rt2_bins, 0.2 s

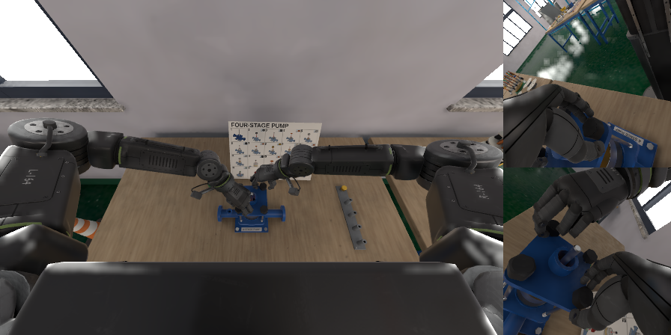R 398 -43 1030, 0 0 -100, 20 98 0, 35, tips 13 15 104, 20 63 105, 6 63 105, -8 33 55, -18 33 50. L 316 43 1030, 0 1 -100, 52 85 1, 35, tips 12 -16 104, 20 -63 105, 5 -63 105, -8 -34 55, -18 -33 50. Base. Head 0 57. Camera 124 -1 1589, 54 0 -84, 0 -100 0

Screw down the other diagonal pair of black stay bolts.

0 129 127 128 126 129 202 156 128 128 128 129 128 128 128 128 128 128 128 128 128 128 128 126 127 127 128 129 204 155 127 129 128 128 127 128 128 128 128 128 128 128 128 128 128 128 128 128 128 128
